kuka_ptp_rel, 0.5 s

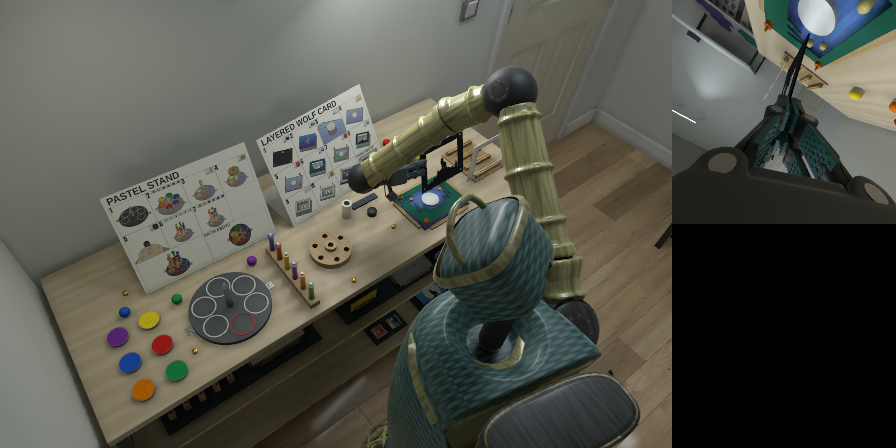R joints 129 11 30 108 -93 -103 135, 731 -269 148, 16 -94 -29, 92 25 -30, 1. Torso joints 542. Base. Camera -258 438 1257, 60 -26 -76, -39 -92 0

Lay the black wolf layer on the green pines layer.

PTP_REL {A1 1.93, A2 -8.95, A3 -5.39, A4 -2.81, A5 13.18, A6 5.18, A7 -37.34}
GRIP(0.0)
